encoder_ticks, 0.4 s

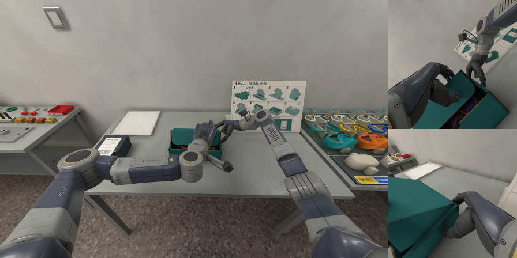R joints 28 65 -43 42 87 -72 -10, 661 -154 52, -23 63 -74, 94 34 0, 70, tips 15 4 125, 24 90 126, 7 89 125, -10 40 66, -22 39 59. L joints 13 76 -92 101 -4 -70 78, 562 -88 145, 68 -15 -72, -65 34 -68, 38, tips 15 -23 124, 24 -78 125, 6 -74 124, -10 -40 61, -21 -40 55. Torso joints 415. Base. Head -2 38. Camera 120 -4 539, 78 -3 -62, -4 -100 0
2364,2783,1557,2531,3034,1225,1933,70,15,4,125,24,90,126,7,89,125,-10,40,66,-22,39,59,2195,2908,1001,3195,2002,1257,2934,38,15,-23,124,24,-78,125,6,-74,124,-10,-40,61,-21,-40,55,415,0,0,2048,2022,2486

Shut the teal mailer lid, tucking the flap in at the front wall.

2363,2783,1557,2529,3034,1226,1931,70,15,5,125,24,89,126,7,89,125,-10,40,66,-21,39,60,2184,2824,906,3180,1755,1208,3059,39,15,-21,124,23,-76,125,6,-74,124,-10,-41,61,-21,-39,55,416,0,0,2048,2023,2486
